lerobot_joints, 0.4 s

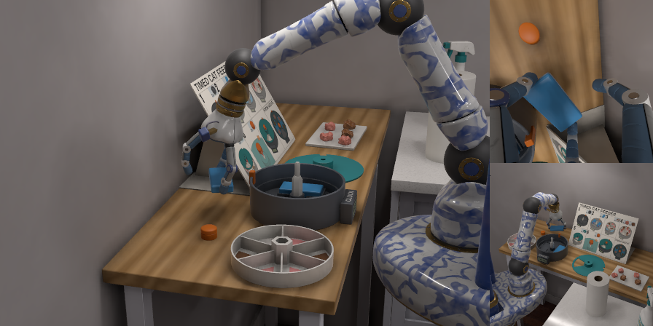R joints -22 23 13 94 -6 45 50, 523 293 98, 26 18 -95, 94 -26 20, 95, tips 0 -63 146, 38 22 146, -50 31 147. Torso joints 511. Base. Camera -459 1245 641, 63 -69 -36, -74 -67 -2
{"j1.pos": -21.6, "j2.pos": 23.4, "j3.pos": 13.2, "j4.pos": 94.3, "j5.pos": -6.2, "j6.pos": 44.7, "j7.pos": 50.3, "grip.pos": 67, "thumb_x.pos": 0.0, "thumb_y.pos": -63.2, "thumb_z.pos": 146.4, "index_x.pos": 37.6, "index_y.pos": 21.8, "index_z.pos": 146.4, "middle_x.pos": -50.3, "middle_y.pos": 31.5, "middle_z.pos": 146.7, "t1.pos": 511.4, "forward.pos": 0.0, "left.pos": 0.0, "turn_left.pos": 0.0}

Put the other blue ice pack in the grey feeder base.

{"j1.pos": -15.9, "j2.pos": 14.5, "j3.pos": 18.5, "j4.pos": 100.3, "j5.pos": -2.2, "j6.pos": 47.7, "j7.pos": 31.0, "grip.pos": 59, "thumb_x.pos": 0.0, "thumb_y.pos": -59.5, "thumb_z.pos": 146.2, "index_x.pos": 43.3, "index_y.pos": 25.6, "index_z.pos": 146.4, "middle_x.pos": -46.5, "middle_y.pos": 24.9, "middle_z.pos": 146.7, "t1.pos": 511.4, "forward.pos": 0.0, "left.pos": 0.0, "turn_left.pos": 0.0}
